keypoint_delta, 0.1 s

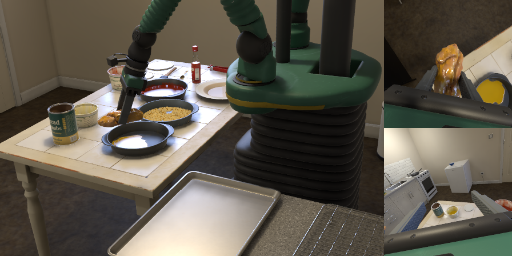R -40 364 2034, -97 24 -4, -2 8 100, 110. L -250 629 1449, -35 93 -8, -27 -2 96, 50. Camera 876, -2 42 91, 100 5 0

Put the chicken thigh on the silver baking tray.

R501500499498501502500501502 L510492450497500481508499494
